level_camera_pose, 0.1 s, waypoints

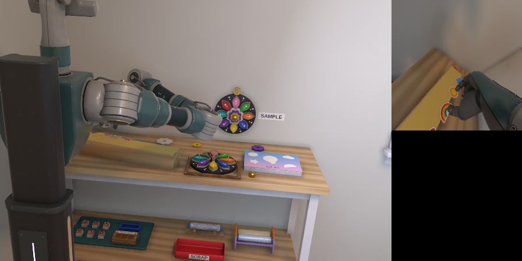R -308 524 1452, -9 100 4, -98 -9 17, 23, tips 15 20 125, 15 74 126, 6 43 74, -10 41 66, -21 39 60. Base. Camera 639, 2 34 94, 100 -5 0
R423631613491600504402491517023t500500500i500500500m500500500r500500500l500500500 B500500500

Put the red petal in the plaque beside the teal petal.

R405631617491600497401491513023m500501499
